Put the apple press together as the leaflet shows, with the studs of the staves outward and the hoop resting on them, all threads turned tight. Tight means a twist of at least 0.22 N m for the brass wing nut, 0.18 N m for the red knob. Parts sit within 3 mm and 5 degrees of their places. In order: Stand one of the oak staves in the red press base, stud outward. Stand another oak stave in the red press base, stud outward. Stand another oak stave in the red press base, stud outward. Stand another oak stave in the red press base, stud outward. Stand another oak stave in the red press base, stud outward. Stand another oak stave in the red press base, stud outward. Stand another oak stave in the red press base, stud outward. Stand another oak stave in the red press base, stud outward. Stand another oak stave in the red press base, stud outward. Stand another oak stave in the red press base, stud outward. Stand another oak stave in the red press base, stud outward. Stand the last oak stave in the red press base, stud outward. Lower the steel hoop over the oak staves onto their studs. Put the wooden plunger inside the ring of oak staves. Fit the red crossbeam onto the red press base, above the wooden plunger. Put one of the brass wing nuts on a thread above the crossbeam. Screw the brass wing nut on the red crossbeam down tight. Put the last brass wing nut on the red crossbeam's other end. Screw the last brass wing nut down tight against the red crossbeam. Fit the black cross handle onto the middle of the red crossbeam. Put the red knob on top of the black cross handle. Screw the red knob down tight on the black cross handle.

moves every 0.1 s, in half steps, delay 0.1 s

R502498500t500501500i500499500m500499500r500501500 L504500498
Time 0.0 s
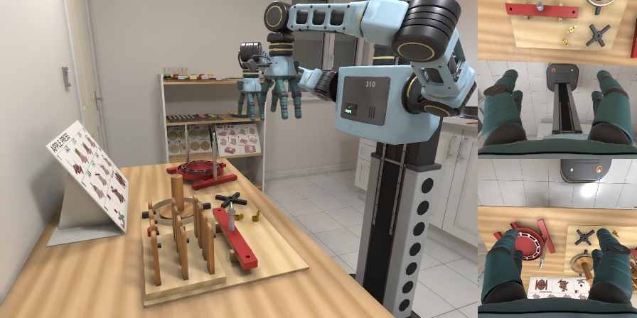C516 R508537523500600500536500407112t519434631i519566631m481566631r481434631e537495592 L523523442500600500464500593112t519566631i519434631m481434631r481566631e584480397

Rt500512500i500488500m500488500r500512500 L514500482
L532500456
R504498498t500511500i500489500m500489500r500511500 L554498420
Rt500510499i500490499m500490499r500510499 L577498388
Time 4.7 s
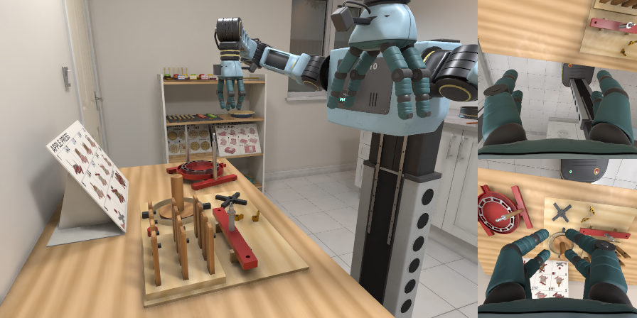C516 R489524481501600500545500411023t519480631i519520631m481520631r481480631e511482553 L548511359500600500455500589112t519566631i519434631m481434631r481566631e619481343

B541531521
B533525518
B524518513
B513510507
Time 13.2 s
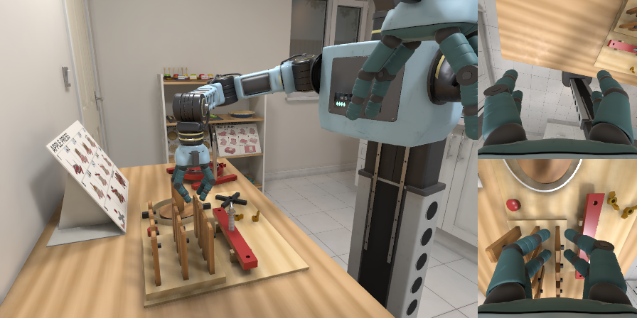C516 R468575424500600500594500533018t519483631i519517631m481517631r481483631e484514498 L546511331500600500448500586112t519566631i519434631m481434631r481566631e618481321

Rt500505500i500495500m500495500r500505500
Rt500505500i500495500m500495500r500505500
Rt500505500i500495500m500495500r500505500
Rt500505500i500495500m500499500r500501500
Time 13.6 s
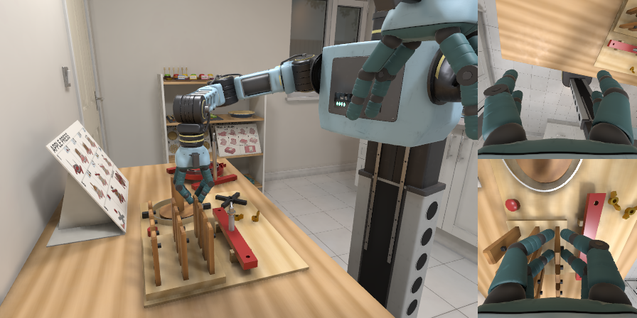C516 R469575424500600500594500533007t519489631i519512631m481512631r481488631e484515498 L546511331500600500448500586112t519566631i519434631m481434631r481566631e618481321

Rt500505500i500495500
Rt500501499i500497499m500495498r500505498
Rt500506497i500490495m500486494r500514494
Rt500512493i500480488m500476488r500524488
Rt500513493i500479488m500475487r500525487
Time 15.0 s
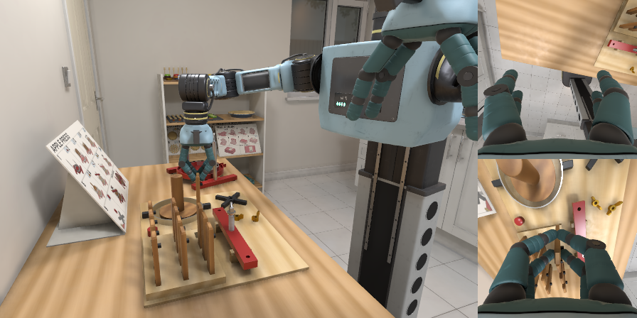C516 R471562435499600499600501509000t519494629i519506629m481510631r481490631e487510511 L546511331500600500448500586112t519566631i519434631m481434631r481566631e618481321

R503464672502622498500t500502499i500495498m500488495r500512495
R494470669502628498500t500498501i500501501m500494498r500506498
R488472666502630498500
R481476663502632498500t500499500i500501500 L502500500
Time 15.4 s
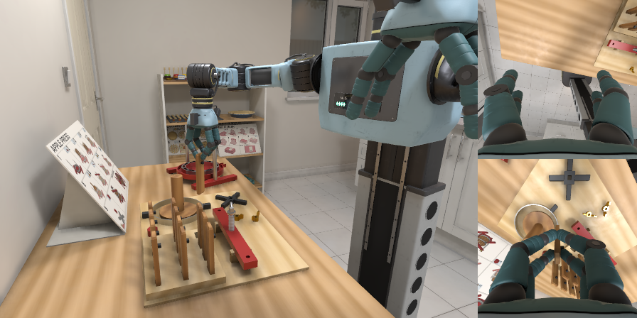C516 R471556461499600499586501449000t519493629i519506629m481511632r481489632e499504533 L546511331500600500448500586112t519566631i519434631m481434631r481566631e618481321

R475478662502632498500i500500499
R465480661500634498500t500507496i500490494m500484492r500516492
R457482661500632498500t500513493i500480488m500474485r500526485e578478546
R448484660500632500500t500515492i500478486m500470482r500529482
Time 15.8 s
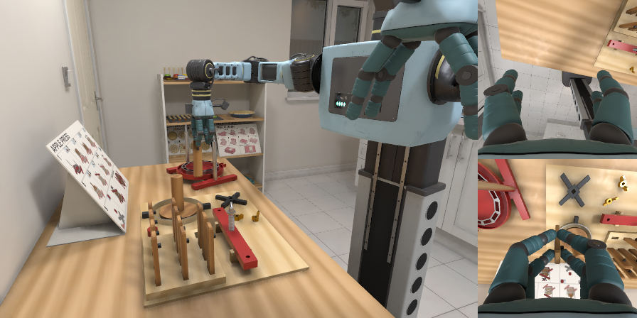C516 R467553486500600499531500405000t519493629i519506629m481511632r481489632e515498546 L546511331500600500448500586112t519566631i519434631m481434631r481566631e618481321

R442486659502628500500t500508496i500487493m500479489r500521489
R434492658502622500500t500501500i500497499m500488495r500512495
R425498654502614500500t500497501i500503501m500494498r500506498
R421514642502600500500t500497501
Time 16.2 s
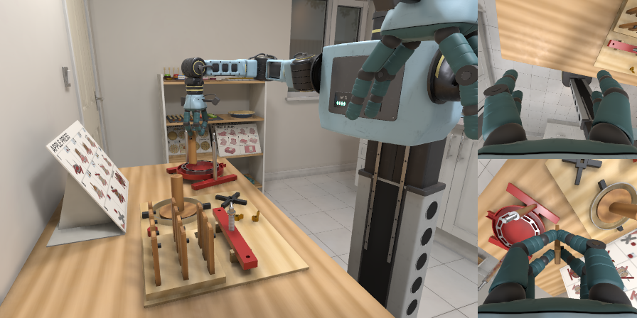C516 R458551511500600499462499407000t519494629i519505628m481510631r481490631e524496551 L546511331500600500448500586112t519566631i519434631m481434631r481566631e618481321

R424534623502584502500
R447554585502556502500t500503499i500496498m500489495r500511495
R469564547t500511495i500485492m500479489r500521489
R489550520t500517491i500477486m500470482r500530482
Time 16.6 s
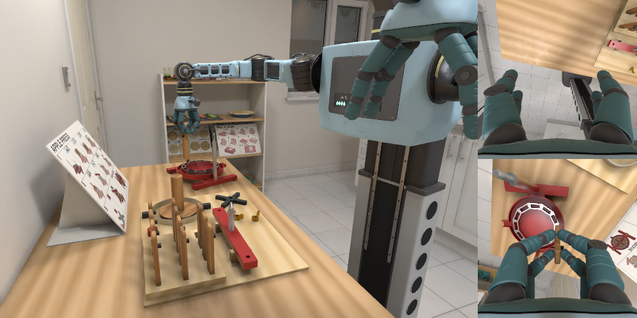C516 R446555531501600499423500436000t519491629i519507629m481511632r481489632e520496549 L546511331500600500448500586112t519566631i519434631m481434631r481566631e618481321

R499528504502504502500t500512494i500482490m500474486r500526486
R502510500502502502500t500505498i500492496m500483492r500517492
Rt500498501i500502501m500493497r500507497
Rt500497501i500503501m500494498r500506498
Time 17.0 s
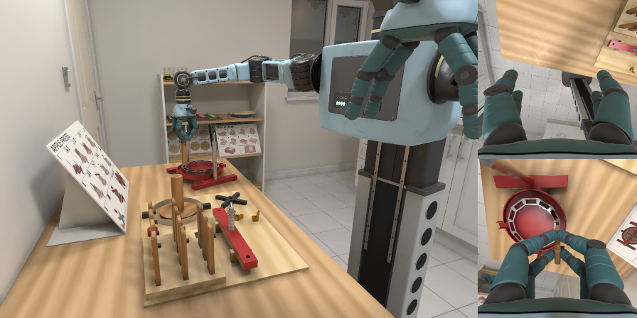C516 R444561534500600499420500440000t519494628i519505628m481510631r481490631e519497548 L546511331500600500448500586112t519566631i519434631m481434631r481566631e618481321

hold
Rt500502499i500497498m500489495r500511495
Rt500510495i500486492m500478489r500521489
R504498499t500516491i500477486m500470482r500530482
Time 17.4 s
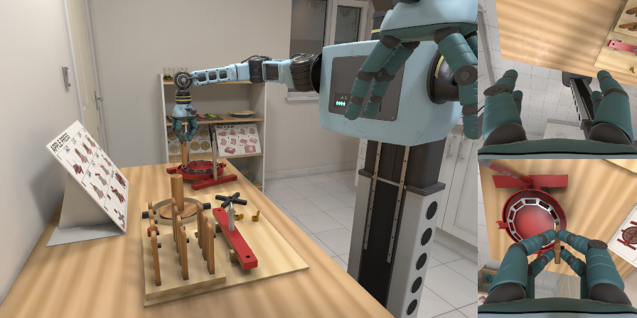C516 R444562534500600500420500440000t519492629i519506628m481511631r481489631e519497548 L546511331500600500448500586112t519566631i519434631m481434631r481566631e618481321

R504498497t500512494i500482490m500474485r500526485
Rt500505498i500492496m500483492r500517492
Rt500498502i500502502m500493498r500507498
Rt500497502i500503502m500494498r500506498
Ri500503501
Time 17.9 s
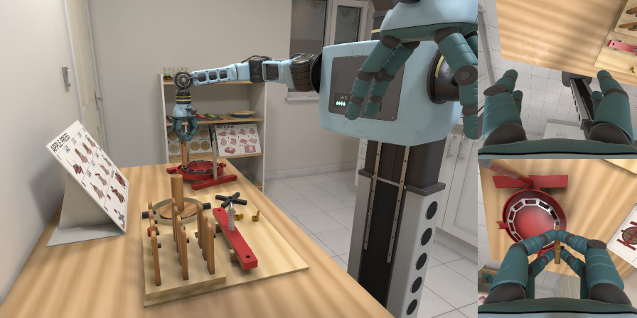C516 R444562533500600500420500440000t519492629i519506628m481511632r481489632e519497548 L546511331500600500448500586112t519566631i519434631m481434631r481566631e618481321

Rt500502499i500497498m500489495r500511495
Rt500510495i500486492m500479489r500521489
R504500499t500516491i500477486m500470482r500530482
R504504499t500512493i500483490m500474485r500526485
R504508497t500505498i500493497m500483492r500517492
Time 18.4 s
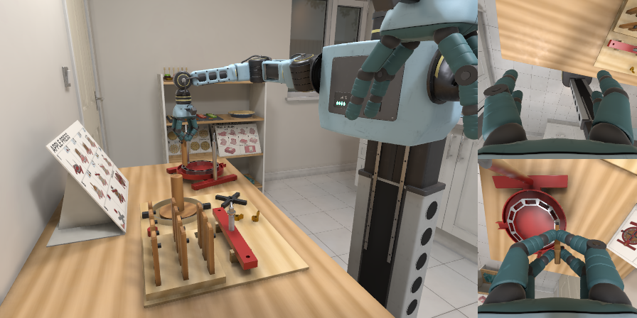C516 R444562533500600500420500440000t519494628i519504627m481510631r481490631e519497548 L546511331500600500448500586112t519566631i519434631m481434631r481566631e618481321

R504512497t500498501i500503501m500493497r500507497
R504512497t500497502i500504502m500494498r500506498
R504512497t500498501
R504512497t500502499i500497499m500489496r500511496
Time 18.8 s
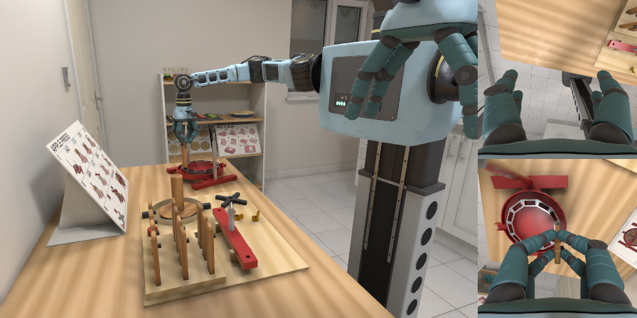C516 R444564533500600500420500440000t519491630i519507629m481511632r481489631e519497548 L546511331500600500448500586112t519566631i519434631m481434631r481566631e618481321

R504512499t500510495i500486492m500478489r500521489
R502512500t500516491i500477486m500470482r500530482
R502512500t500512494i500482490m500474486r500526486
R502512500t500504498i500492496m500483492r500517492
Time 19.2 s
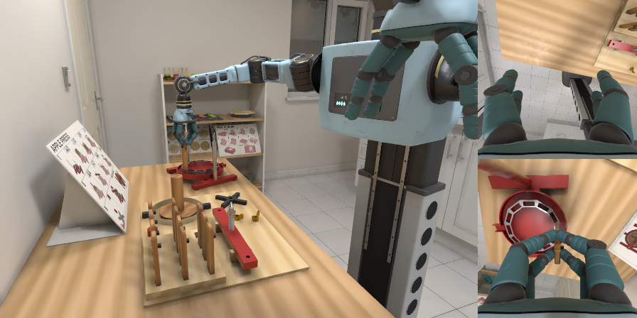C516 R445566533500600500420500440000t519494628i519504627m481510631r481490631e519497548 L546511331500600500448500586112t519566631i519434631m481434631r481566631e618481321

R502512500t500498501i500502501m500493497r500507497
R502512500t500497502i500504502m500494498r500506498
R502512500
R502512500t500502499i500497498m500489495r500511495
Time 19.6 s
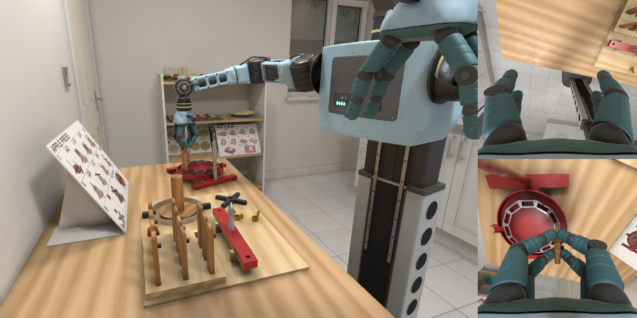C516 R444568533500600500420500440000t519491630i519507629m481511632r481489632e518497548 L546511331500600500448500586112t519566631i519434631m481434631r481566631e618481321

R502512500500498502500t500510495i500486492m500478489r500521489
R504510499t500516491i500477486m500470482r500530482
R504506499t500512494i500483490m500474485r500526486
Rt500505498i500493497m500483492r500517492
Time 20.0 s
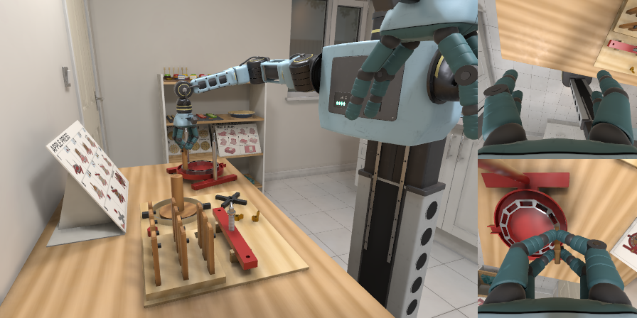C516 R444570533500600500420500440000t519494628i519504627m481510631r481490631e518498548 L546511331500600500448500586112t519566631i519434631m481434631r481566631e618481321

Rt500498501i500503501m500493497r500507497
Rt500497501i500504502m500494498r500506498
hold
Rt500501499i500497499m500489495r500511496
Rt500510495i500486492m500479489r500521489
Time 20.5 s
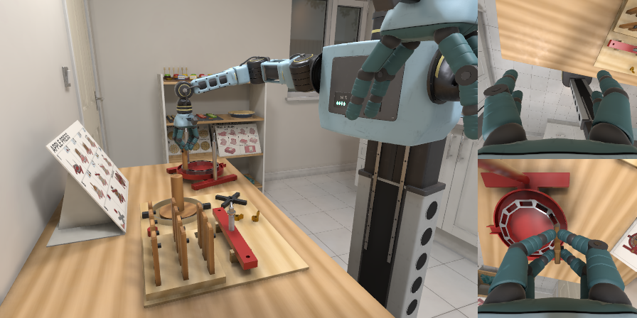C516 R445570533499600500420500440000t519491630i519508629m481511632r481489631e518498548 L546511331500600500448500586112t519566631i519434631m481434631r481566631e618481321

Rt500516492i500477486m500470482r500530483
Rm500471483r500529483
Rt500507496i500488493m500478488r500522488
Rt500493501i500504500m500494496r500505496
Rt500483503i500518504m500508500r500492500
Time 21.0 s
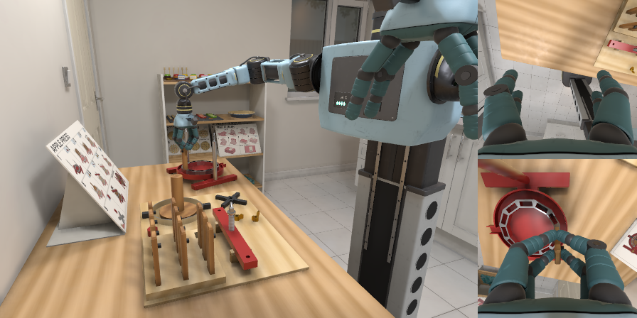C516 R445571533500600500420500440000t519494628i519505627m481510631r481490631e518498548 L546511331500600500448500586112t519566631i519434631m481434631r481566631e618481321

Rt500483503i500520504m500510500r500490500
Rt500488502i500516503m500511500r500489500
Rt500496500i500507501m500506500r500494500
Rt500501500i500501500m500502500r500498500
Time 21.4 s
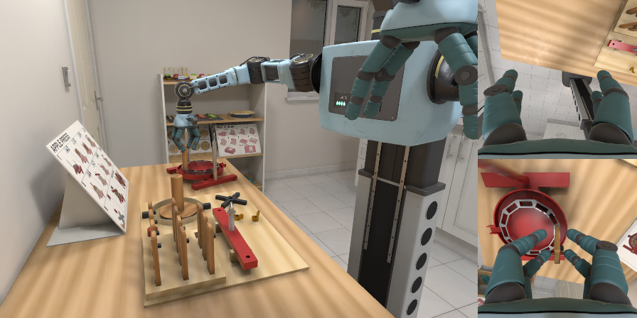C516 R445570533500600500420500440030t519477631i519522631m481520631r481480631e518498548 L546511331500600500448500586112t519566631i519434631m481434631r481566631e618481321

hold
R502498500i500499500
Rt500501500i500499500
Ri500499500
Rt500501500i500499500
hold
Rt500501500i500498500
hold
